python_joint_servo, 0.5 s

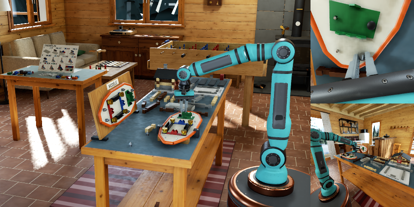R joints 24 -5 116 0 69 66, 546 -211 57, 1 0 -100, 100 1 1, 15. Base. Camera 965 1904 735, -11 -95 -28, -99 12 0
arm.servo_j([0.412, -0.080, 2.017, 0.004, 1.198, 1.152])
arm.gripper.move(0.015)
base.move(0.000, 0.000, 0.000)

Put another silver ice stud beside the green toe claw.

arm.servo_j([0.413, -0.076, 2.024, 0.005, 1.188, 1.150])
arm.gripper.move(0.025)
